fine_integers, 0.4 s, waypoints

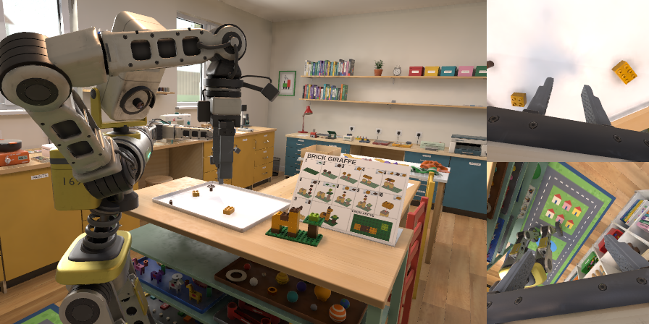R 279 -373 382, 0 0 -100, 0 -100 0, 110. L 381 482 114, 5 0 -100, -2 -100 0, 45. Base. Camera 207 -957 514, 18 96 -21, 98 -18 4
27909,-37313,38238,-31409,3,-1,11000,38060,48163,11371,-31369,243,-709,4494,0,0,0

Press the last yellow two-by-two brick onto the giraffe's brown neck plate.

27910,-37313,38235,-31416,2,-4,11000,27514,58991,5712,-31378,-1537,4,4690,-1,-2,-4
